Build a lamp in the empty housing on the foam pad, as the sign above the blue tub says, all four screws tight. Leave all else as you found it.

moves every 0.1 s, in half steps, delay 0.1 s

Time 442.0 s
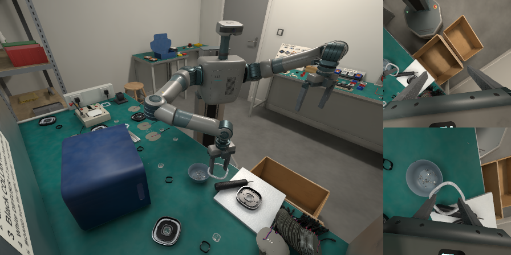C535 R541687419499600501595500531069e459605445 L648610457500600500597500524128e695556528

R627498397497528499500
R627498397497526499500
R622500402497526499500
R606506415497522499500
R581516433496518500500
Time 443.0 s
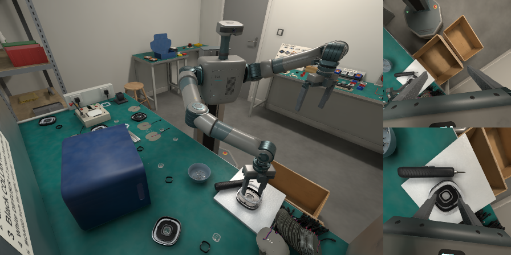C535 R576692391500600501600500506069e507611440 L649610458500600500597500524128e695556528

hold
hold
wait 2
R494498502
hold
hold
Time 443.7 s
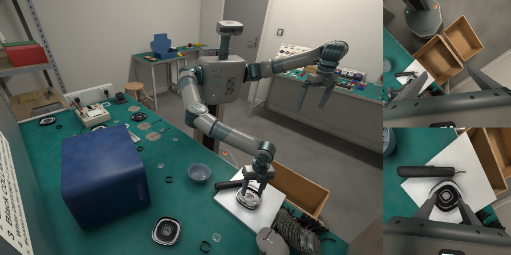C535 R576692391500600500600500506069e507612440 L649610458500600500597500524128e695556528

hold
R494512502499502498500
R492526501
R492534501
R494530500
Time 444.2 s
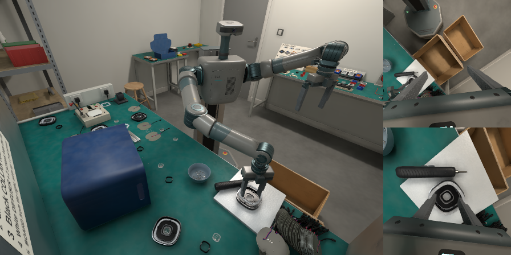C535 R575694391500600500600500505069e506613440 L649610458500600500597500524128e695556528

R496522501
R499516503
hold
hold
hold
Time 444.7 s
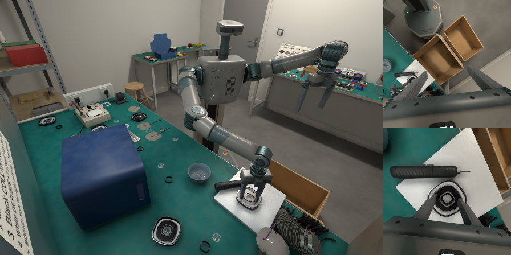C535 R575699391500600500600500505069e506616441 L649610458500600500597500524128e695556528

R496500501500502500490
hold
hold
R499496503501500502500
R499476503
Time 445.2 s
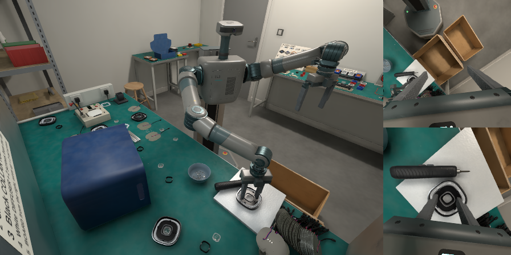C535 R575699391500600500600500504059e506616441 L649610458500600500597500524128e695556528

R498456501
R498456501
hold
hold
hold
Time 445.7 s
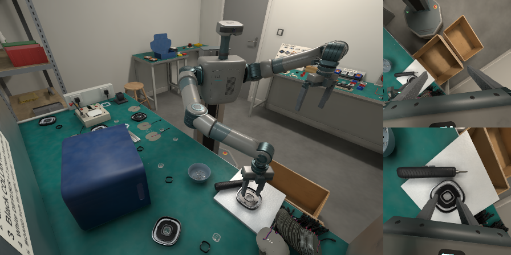C535 R575693391499600500600501505059e506612440 L649610458500600500597500524128e695556528

hold
hold
R494476502499500498460 L486512491501492502460
R493458503501504497460 L471528477503484503460
R488456503506524493460 L452554455506472509460
R486470503513548488480 L434574438508462510460
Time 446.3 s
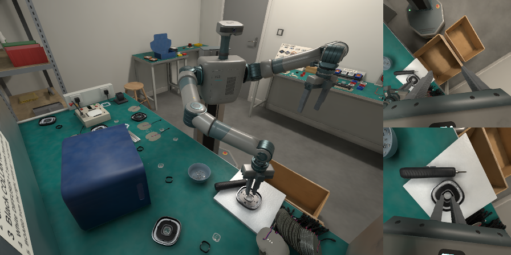C535 R574689391500600500600500503010e505611440 L646613455499600501596501529082e694556526

R483486505516566487500 L422592424510454513460
R482492503517576484500 L415600416510450513460e446538403
R480494504519578484500e456510498 L411604413510446515460e442542403
R480494504519578482500 L409604412509446516487
R480494504519578482500 L409604412509446516500
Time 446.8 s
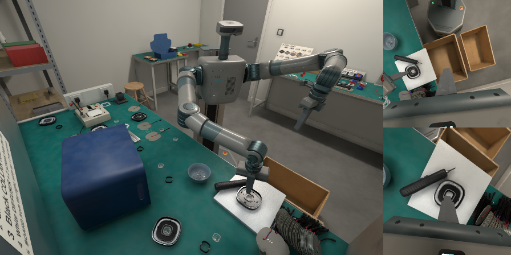C535 R571687391512599509590493457000e498611439 L631632439488599507581505559000e685562509

R479496502519578484500 L409606412509446516500
R481498501519578484500 L410606409509444516500
R482500499519578484500 L410606409509444516500e425572414
R480500499519578482500 L409604407508444514500e420576420
R480500499519578482500 L411604406508446514500e416582424
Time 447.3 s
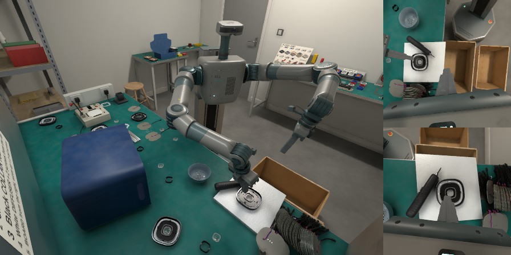C535 R568687391529595510553492416000e485614440 L613654421475597508552507585000e672575492

R482502499517578483500 L411604406508446514500e413592429
R484506498517572484500 L412604408509446516500e409598433
R488516498513550488500 L412604408509444516500e403600440
R494522500 L416602409509446516500e394604445
R497520503 L428590421507452512500e400592456
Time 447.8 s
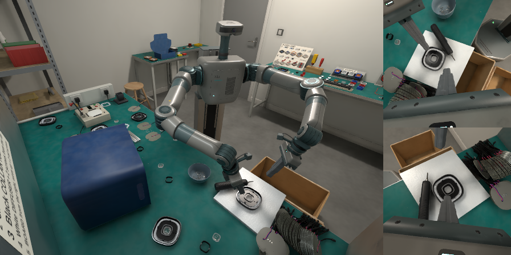C535 R564688390542591503508500400000e471617443 L594675402463593503516503599000e655592478

R499512503500504500500 L442576437504462511500
L463558461502476506500
L482544481
L493526494
L500514500498498501500
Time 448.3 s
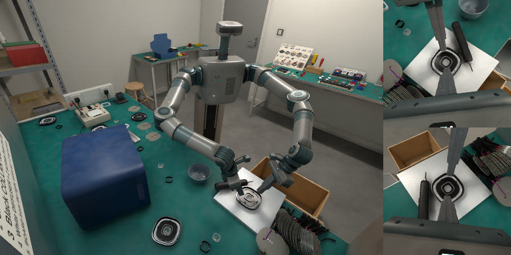C535 R564691390543590502505500400000e470619443 L585690392458591499495499600000e639606472

hold
hold
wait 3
R503496503 L502496506
L503494507
R503496503
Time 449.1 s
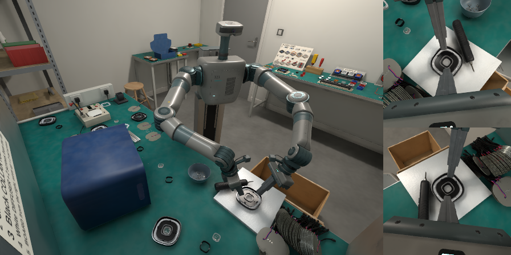C535 R564691390543590502505500400000e470619443 L585691391458591498495500600000e639608472

R503498503
hold
hold
hold
R500516504 L503518503
R500534504 L505536502
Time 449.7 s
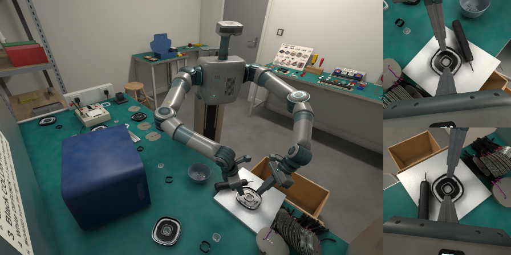C535 R564691390543590502505500400000e470619443 L585691392458591498495500600000e640607472

R500542504 L503546503
R501538502 L503540501
R499526503 L501526502
R500516504 L500516504
R501510504 L500510504
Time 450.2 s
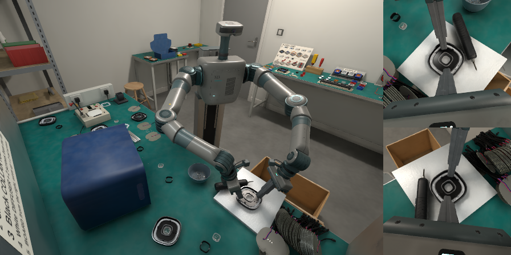C535 R564698391543590502505500400000e471623443 L586698391458591498495500600000e638613472

R501512504 L500512504
R501514502501500502500 L501514504
R501516502 L501514504
R501518502 L500518504
R501522502 L500520504
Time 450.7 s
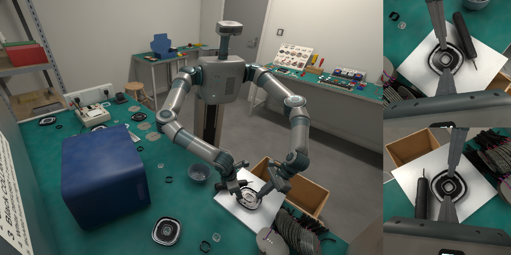C535 R564699391543590502505500400000e471623444 L585699391458591498495500600000e638614472

hold
hold
L501520504
hold
hold
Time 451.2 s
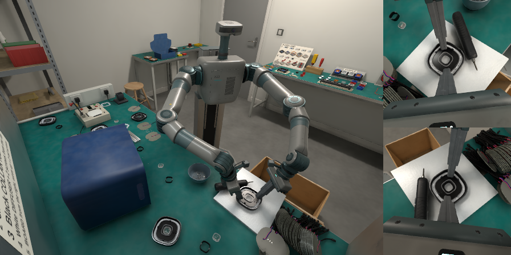C535 R564699391543590502505500400000e472624444 L585699391458590497495501600000e637615472

hold
R501512502 L500502504
R501506502 L499484503e501482502
R501502502 L497470503e503474501
R501498504 L497458503e502468499
R501488504 L499452503
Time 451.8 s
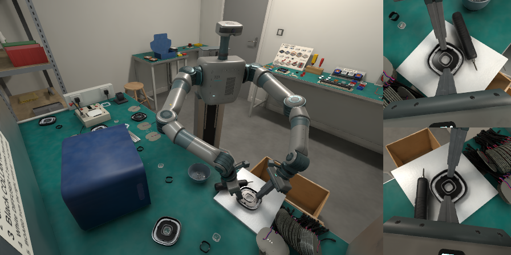C535 R564699390542591503505500400000e472624443 L585698392458591498495500600000e638613472

R504478505 L500462504
R503460503 L501472504
R501448502
R501456502
hold
